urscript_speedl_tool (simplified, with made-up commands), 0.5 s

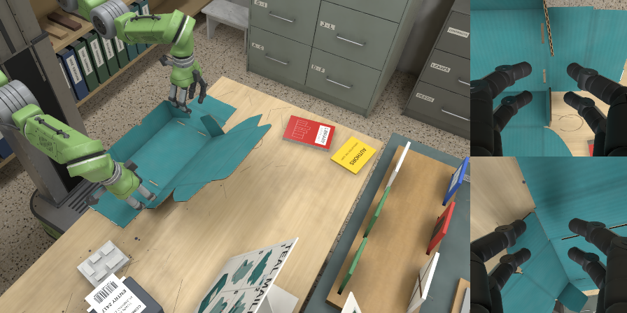R -242 876 594, 25 93 29, -66 -5 75, 45, tips 19 -31 147, 18 30 147, -18 31 147, -18 -30 147. L -127 827 892, 4 100 -1, 58 -1 81, 37, tips 19 27 147, 18 -26 147, -18 -27 147, -18 26 146. Base. Camera 934, 1 77 64, 100 -1 0

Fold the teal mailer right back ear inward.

right: speedl(in_tool([0.013, -0.089, -0.011, -0.04, -0.26, -0.45]), a=5)
right: rq_move(161)
right: set_thumb([0.000, 0.000, 0.000])
right: set_index([0.000, 0.000, 0.000])
right: set_middle([0.000, 0.000, 0.000])
right: set_ring([0.000, 0.000, 0.000])
left: speedl(in_tool([-0.001, -0.001, -0.002, 0.00, 0.01, -0.04]), a=5)
left: rq_move(179)
left: set_thumb([0.000, 0.000, 0.000])
left: set_index([0.000, 0.000, 0.000])
left: set_middle([0.000, 0.000, 0.000])
left: set_ring([0.000, 0.000, 0.000])
set_base([0.000, 0.000, 0.000])
